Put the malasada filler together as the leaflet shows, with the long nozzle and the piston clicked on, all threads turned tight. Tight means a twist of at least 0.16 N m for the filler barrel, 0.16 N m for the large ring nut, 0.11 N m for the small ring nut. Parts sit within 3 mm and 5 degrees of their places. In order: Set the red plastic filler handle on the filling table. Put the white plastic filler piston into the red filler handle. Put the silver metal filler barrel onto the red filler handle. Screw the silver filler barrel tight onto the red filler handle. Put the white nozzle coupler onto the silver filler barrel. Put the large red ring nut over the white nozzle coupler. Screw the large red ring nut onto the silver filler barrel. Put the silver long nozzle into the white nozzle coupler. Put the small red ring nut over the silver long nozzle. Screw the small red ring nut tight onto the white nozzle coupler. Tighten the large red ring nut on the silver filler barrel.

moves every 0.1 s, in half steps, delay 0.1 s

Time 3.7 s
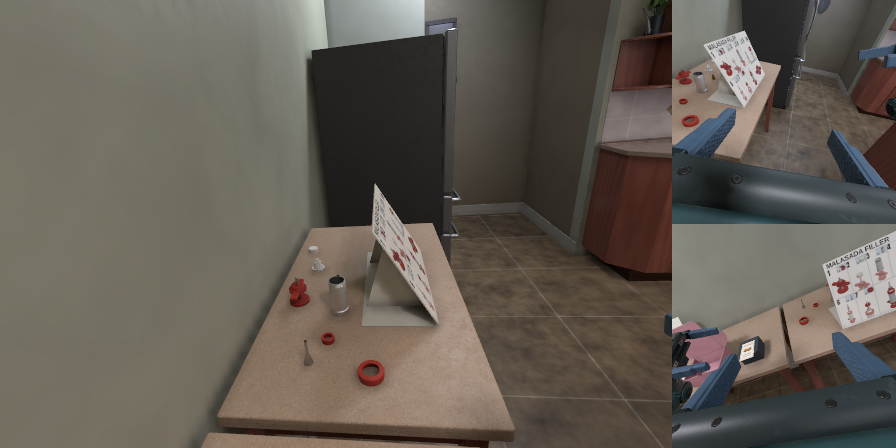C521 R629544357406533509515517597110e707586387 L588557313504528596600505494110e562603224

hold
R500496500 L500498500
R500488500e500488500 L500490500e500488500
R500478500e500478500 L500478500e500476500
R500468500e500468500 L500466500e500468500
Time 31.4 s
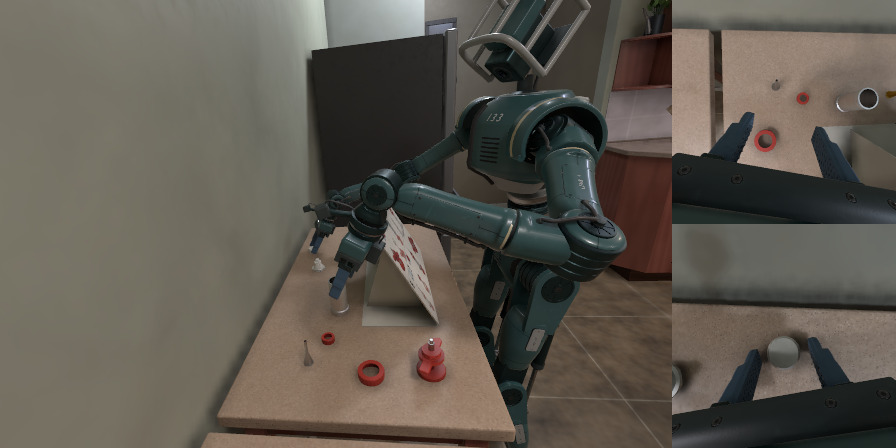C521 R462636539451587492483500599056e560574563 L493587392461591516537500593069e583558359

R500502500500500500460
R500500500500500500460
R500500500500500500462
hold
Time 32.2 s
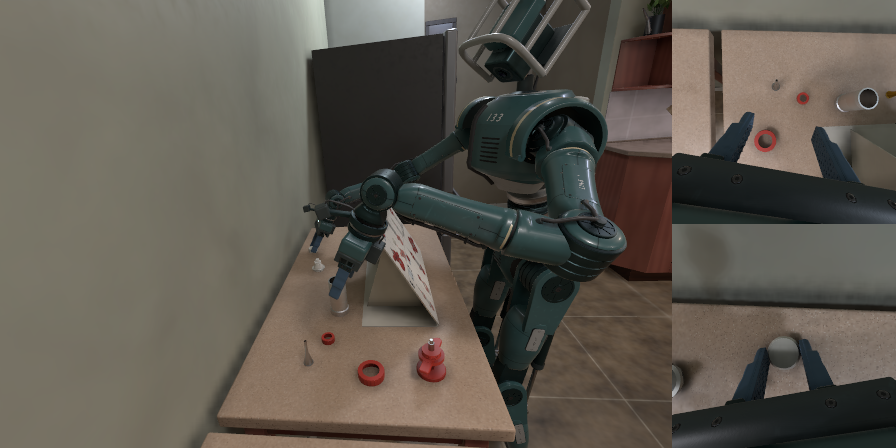C521 R462636538451587492483500599037e560574563 L493587392461591516537500593069e583558359

R525440501500496500500
R544430498501492498500
R559424497501490498500
R563420497499488498500
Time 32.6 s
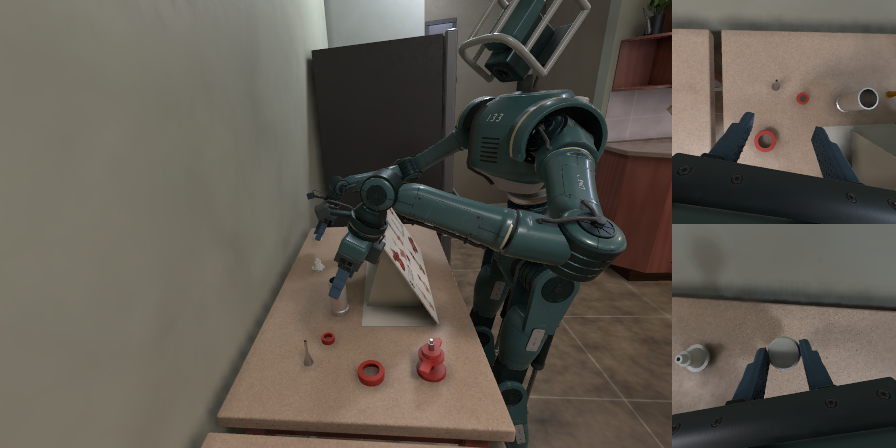C521 R469621538451587490479499598037e564573572 L493587392461591516537500593069e583558359

R566418495499488498500
R566418495501488498500
R566420495501488498500
R566420495498486499500e523482537
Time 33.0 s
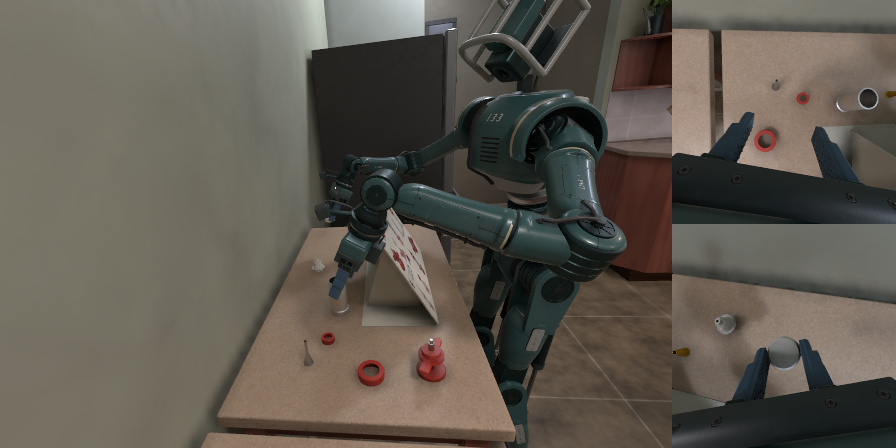C521 R484603537452587486471500596037e571570585 L493587392461591516537500593069e583558359

R566418495498486499500
R565418497501488498500
R565418497501488498500
R566418495500488500500
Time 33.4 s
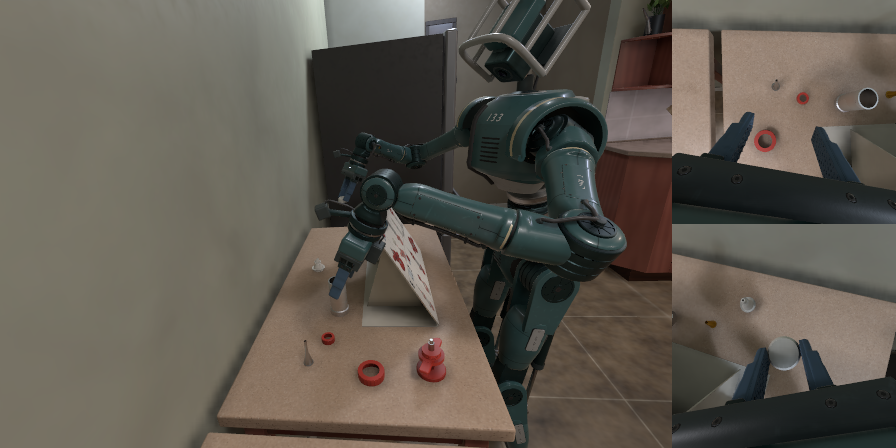C521 R498585537454587481462500593037e575565593 L493587392461591516537500593069e583558359

R566418495500488500500
R564418495498488499500
R559424496499488498500
R553432496501490498500
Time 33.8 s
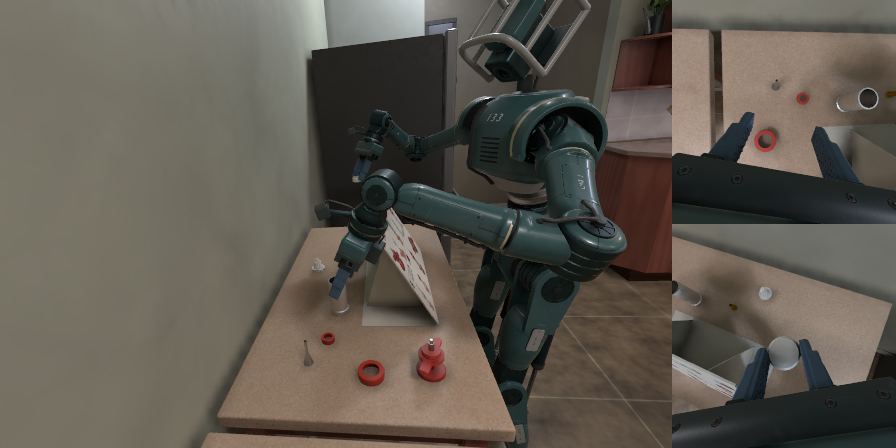C521 R513567536455586477454500589037e578558598 L493587392461591516537500593069e583558359

R542448497500492500500
R530464498500494500500
R515480500
R502494499
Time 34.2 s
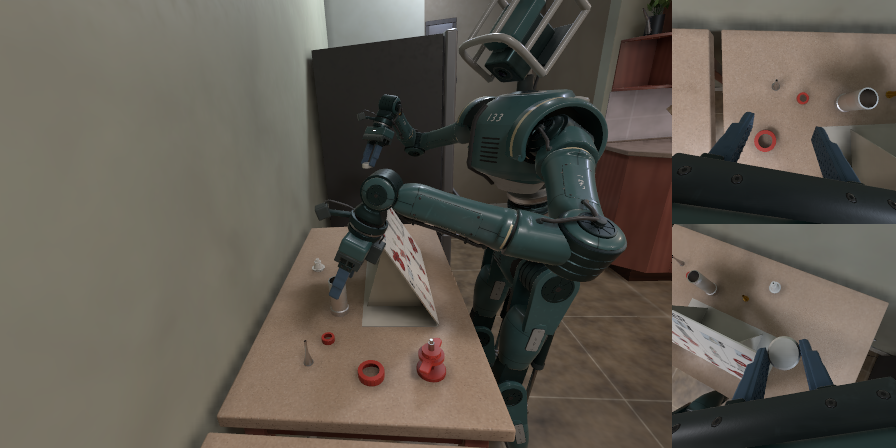C521 R521557535457587475450500586037e578553600 L493587392461591516537500593069e583558359

hold
hold
R500500500
B499502499
B498505497
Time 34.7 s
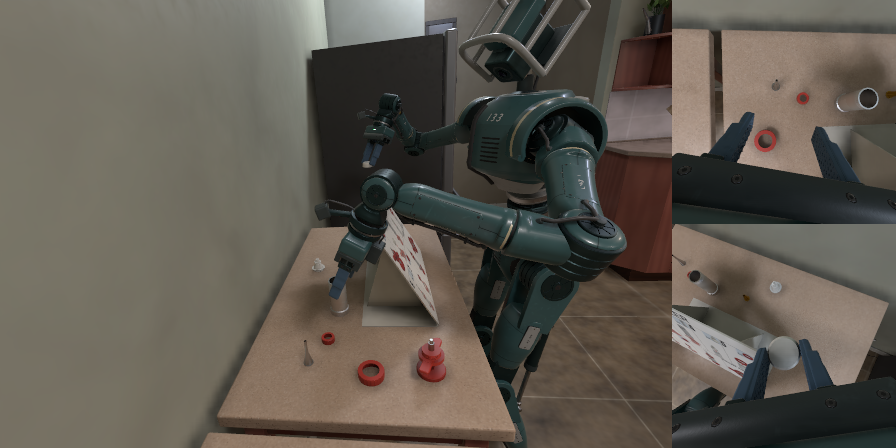C521 R521557535457587475450500586037e577553600 L493587392461591516537500593069e583558359

B497509495
B496513493
B495516491
B494519490
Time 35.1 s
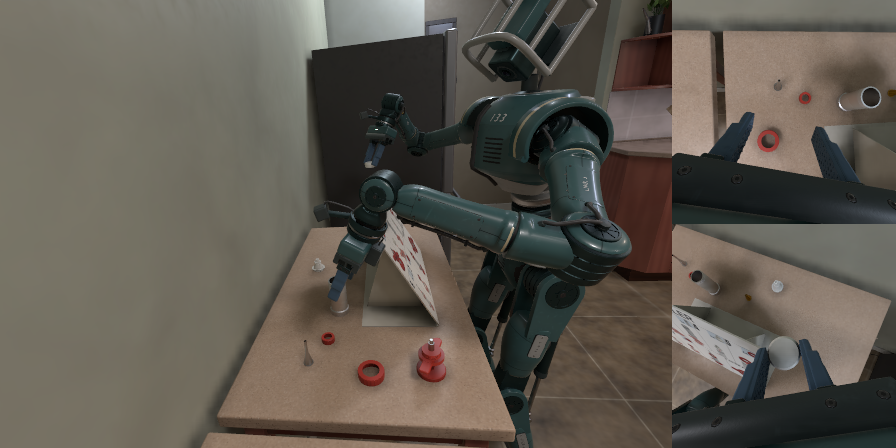C521 R523557533456587476451500587037e580553597 L492587390461591516538500592069e582558356

B493521488
B492524486
B492527484
B491530483
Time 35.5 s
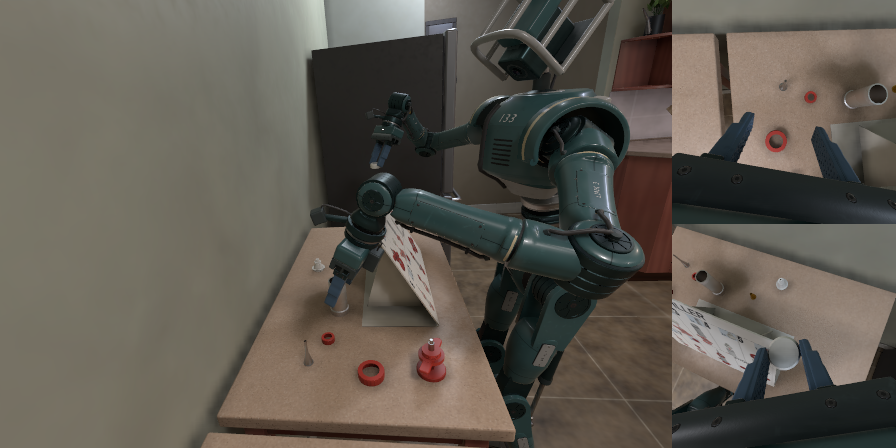C521 R528557527455587477455500589037e587553590 L491587385462591518542500591069e579558348

B490532482
B489534481
B489535480
B489536480
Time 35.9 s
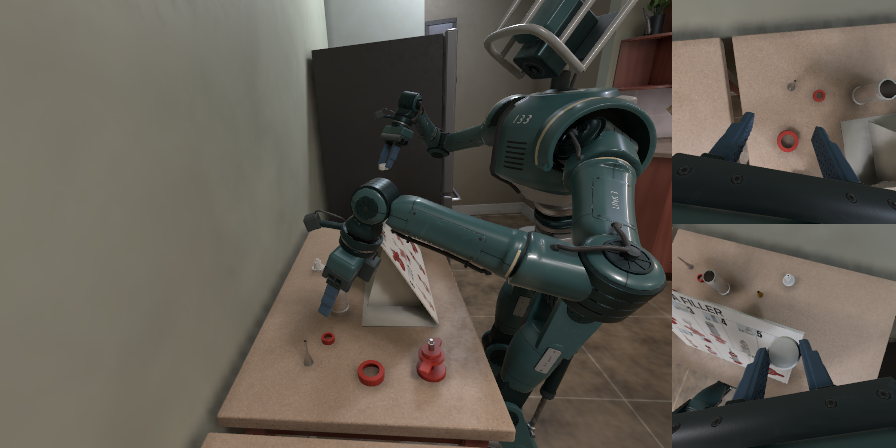C521 R534557517454587480460500592037e596553577 L489587378463591520547500588069e575558337

B488537479
B488538479
B488538479
B488538479
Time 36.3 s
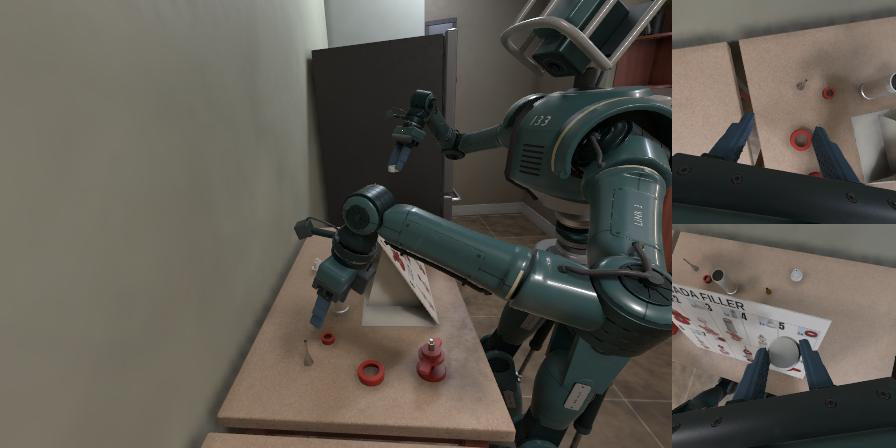C521 R540557506453587483466500594037e606553562 L487587371464591522553500585069e570558324

B489538478
B489537479
B489536480
B489534481
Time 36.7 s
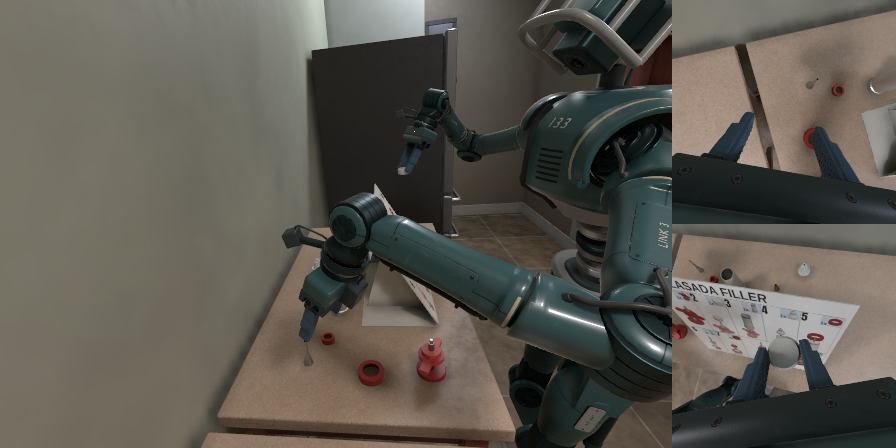C521 R545557495452587486472500596037e615553547 L483587363466591525558500581069e563558311

B490532482
B490530483
B491528484
B492526485
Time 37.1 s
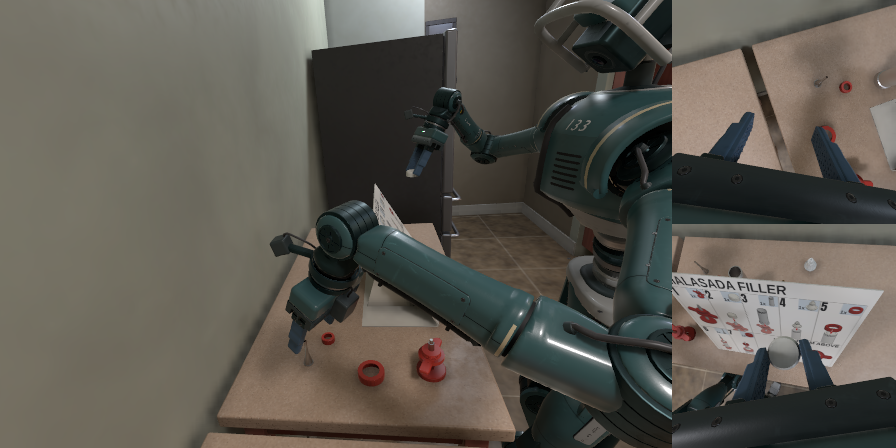C521 R550557485451587489478500597037e622553532 L480587357467591527563500578069e557558300

B493523487
B494520489
B495516491
B495513492
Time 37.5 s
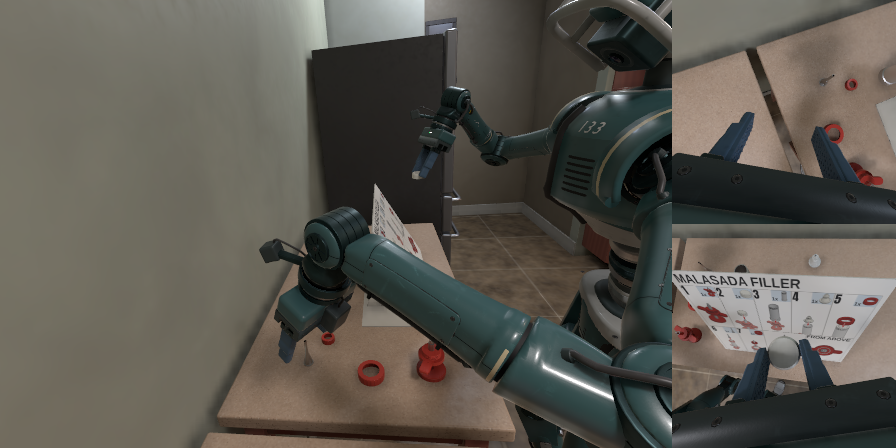C521 R552557478451587491481500598037e627553522 L478587353468591528566500575069e552558292

B496510494
B498506497
B499503499
hold
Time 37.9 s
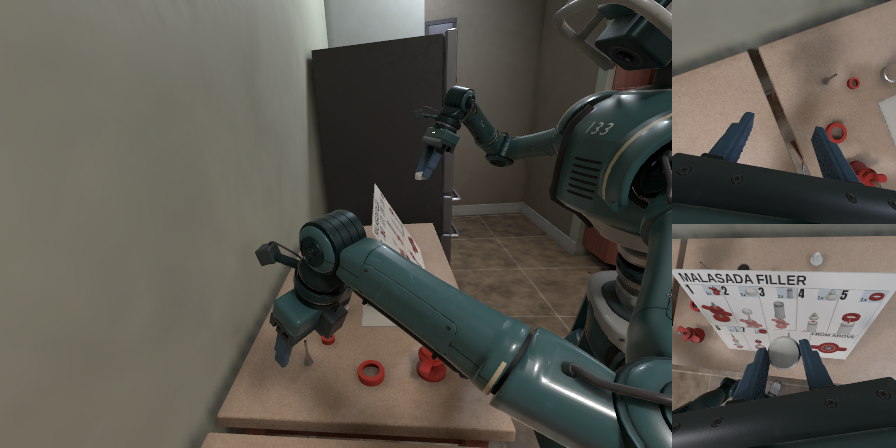C521 R553557476451587492483500599037e629553517 L477587351468591529567500575069e550558289

hold
hold
hold
R496510482500498500500
R495522462500496500500
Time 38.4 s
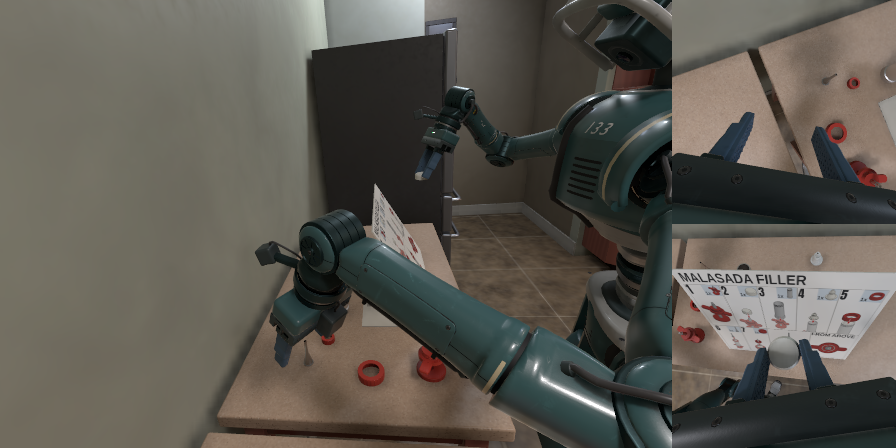C521 R553557476451587492483500599037e629553517 L477587351468591528567500574069e550558289

R489534443500494500500
R488542427500492500500
R487548417500492500500
R486550413500492500500
